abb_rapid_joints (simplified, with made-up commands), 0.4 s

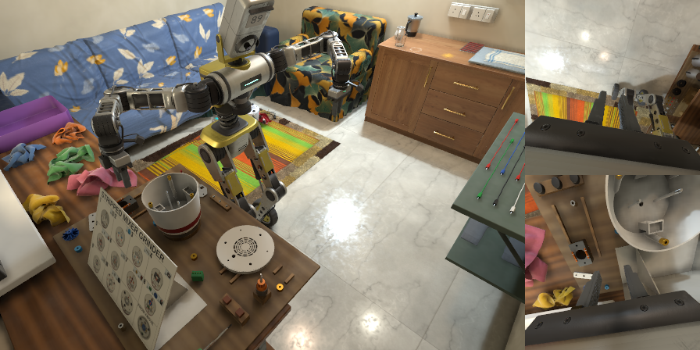R joints 90 140 -78 113 -89 99 63, 80 -591 248, 1 -8 -100, 100 0 1, 41. L joints 111 76 -108 126 -85 89 -131, 342 303 209, 0 0 -100, 0 -100 0, 23. Torso joints 400. Base. Camera 951 -807 927, -53 53 -67, 73 68 -3
T_ROB_R: MoveAbsJ [90.1,139.7,-77.7,112.6,-89.4,99.0,62.6], v10, fine, tool0;
T_ROB_R: g_MoveTo 40.9;
T_ROB_L: MoveAbsJ [111.2,76.2,-108.2,125.6,-84.6,88.8,-131.4], v10, fine, tool0;
T_ROB_L: g_MoveTo 22.9;
Set_torso [399.7];
Set_base [0.0,0.0,0.0];

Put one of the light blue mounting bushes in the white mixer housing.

T_ROB_R: MoveAbsJ [90.5,140.8,-81.1,94.3,-93.8,95.1,43.0], v300, fine, tool0;
